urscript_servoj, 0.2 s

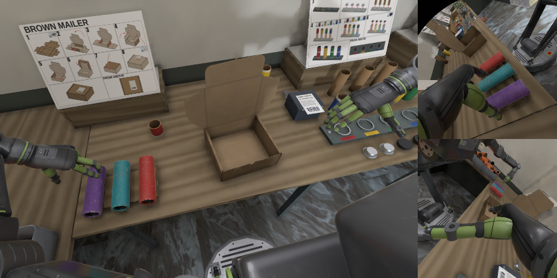R joints 68 78 -58 97 134 -89 -73, 373 -321 205, -3 19 -98, -9 98 20, 96, tips 106 -16 70, 22 113 121, 4 117 123, -13 115 119, -30 108 100. L joints 74 70 -63 52 114 -107 -101, 421 521 149, 0 0 -100, 0 100 0, 96, tips 16 13 123, 23 -101 126, 6 -107 125, -10 -40 68, -21 -39 60. Torso joints 382. Base. Camera 82 173 686, 58 -10 -81, -21 -98 -3
servoj([1.1950, 1.3575, -1.0096, 1.6856, 2.3377, -1.5620, -1.2804]) # right
rq_move(0) # right
set_thumb([0.106, -0.016, 0.070]) # right
set_index([0.022, 0.113, 0.121]) # right
set_middle([0.004, 0.117, 0.123]) # right
set_ring([-0.013, 0.115, 0.119]) # right
set_little([-0.030, 0.108, 0.100]) # right
servoj([1.2998, 1.2132, -1.0919, 0.9105, 1.9956, -1.8641, -1.7699]) # left
rq_move(0) # left
set_thumb([0.016, 0.013, 0.123]) # left
set_index([0.023, -0.101, 0.126]) # left
set_middle([0.006, -0.107, 0.125]) # left
set_ring([-0.010, -0.040, 0.068]) # left
set_little([-0.021, -0.039, 0.060]) # left
set_torso([0.382])
set_base([0.000, 0.000, 0.0000])

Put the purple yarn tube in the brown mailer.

set_index([0.022, 0.114, 0.121]) # right
set_middle([0.004, 0.116, 0.124]) # right
set_little([-0.030, 0.109, 0.099]) # right
servoj([1.2843, 1.2126, -1.0918, 0.9092, 1.9978, -1.8522, -1.7789]) # left
rq_move(20) # left
set_thumb([0.015, 0.001, 0.124]) # left
set_index([0.023, -0.092, 0.125]) # left
set_middle([0.006, -0.095, 0.125]) # left
set_ring([-0.010, -0.040, 0.066]) # left
set_base([0.000, 0.000, -0.0001])
